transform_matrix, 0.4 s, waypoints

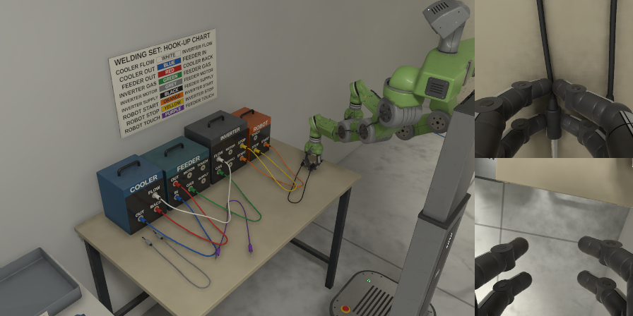R 454 -254 170, 0 0 -100, 98 22 0, 44, tips 19 -30 147, 18 30 146, -18 30 147, -18 -30 146. L 552 -69 16, -1 3 -100, 97 25 0, 0, tips 18 5 148, 18 -9 147, -18 -12 146, -18 13 146. Base. Camera -387 1566 1227, 56 -63 -53, -74 -67 1
right matrix: -0.219 0.976 0.000 0.454 0.976 0.219 0.002 -0.254 0.002 0.001 -1.000 0.170; gripper: 0.044; thumb: 0.019 -0.030 0.147; index: 0.018 0.030 0.146; middle: -0.018 0.030 0.147; ring: -0.018 -0.030 0.146
left matrix: -0.247 0.969 -0.009 0.552 0.969 0.247 0.031 -0.069 0.032 -0.001 -0.999 0.016; gripper: 0.000; thumb: 0.018 0.005 0.148; index: 0.018 -0.009 0.147; middle: -0.018 -0.012 0.146; ring: -0.018 0.013 0.146
base: 0.000 0.000 0.000

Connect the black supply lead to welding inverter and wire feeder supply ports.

right matrix: -0.219 0.976 0.001 0.454 0.976 0.219 0.001 -0.254 0.001 0.001 -1.000 0.170; middle: -0.018 0.031 0.147
left matrix: -0.189 0.982 -0.001 0.540 0.982 0.189 0.002 -0.058 0.002 0.000 -1.000 0.072; thumb: 0.018 -0.026 0.127; index: 0.018 0.033 0.117; middle: -0.018 0.027 0.120; ring: -0.018 -0.026 0.120
